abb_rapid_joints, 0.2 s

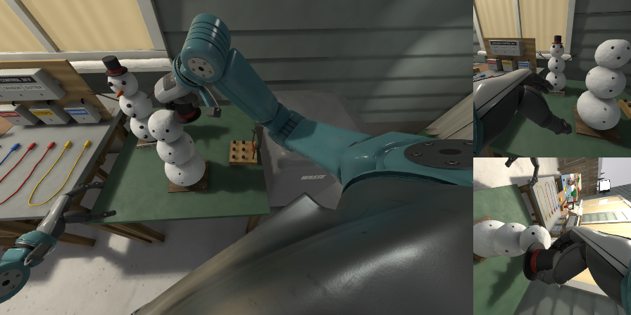R joints 57 20 -34 120 33 -102 -19, 516 -122 428, 48 -32 -82, 52 85 -2, 46, tips 16 15 125, 21 77 125, 4 75 125. L joints 15 57 -34 108 65 -14 36, 483 198 239, 20 -73 -65, -97 -3 -26, 85, tips 15 3 125, 21 -97 126, 4 -96 125. Torso joints 354. Base. Head -33 54. Camera 114 -40 701, 49 -32 -81, -55 -84 0
T_ROB_R: MoveAbsJ [57.3,20.2,-34.0,120.3,32.7,-101.6,-18.7], vmax, fine, tool0;
T_ROB_R: g_MoveTo 46.0;
T_ROB_R: Set_thumb [15.6,15.1,124.6];
T_ROB_R: Set_index [21.0,76.8,125.5];
T_ROB_R: Set_middle [3.9,75.4,125.5];
T_ROB_L: MoveAbsJ [15.3,56.5,-34.1,108.5,64.7,-14.4,36.2], vmax, fine, tool0;
T_ROB_L: g_MoveTo 84.6;
T_ROB_L: Set_thumb [15.4,3.3,124.6];
T_ROB_L: Set_index [20.9,-96.6,125.5];
T_ROB_L: Set_middle [3.6,-96.1,125.2];
Set_torso [354.5];
Set_base [0.0,0.0,0.0];
Set_head [-33.0,54.0];

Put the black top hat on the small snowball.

T_ROB_R: MoveAbsJ [63.0,15.3,-34.8,110.3,35.8,-97.2,-23.7], vmax, fine, tool0;
T_ROB_R: g_MoveTo 31.1;
T_ROB_R: Set_thumb [16.2,26.7,123.5];
T_ROB_R: Set_index [20.7,71.1,125.1];
T_ROB_R: Set_middle [4.0,71.1,124.5];
T_ROB_L: MoveAbsJ [15.3,56.6,-34.1,108.5,64.8,-14.3,36.2], vmax, fine, tool0;
T_ROB_L: g_MoveTo 85.2;
T_ROB_L: Set_thumb [14.8,3.4,124.5];
T_ROB_L: Set_index [20.7,-97.1,125.5];
T_ROB_L: Set_middle [3.7,-95.9,125.2];
Set_base [0.2,0.1,0.0];
Set_head [-32.9,54.0];
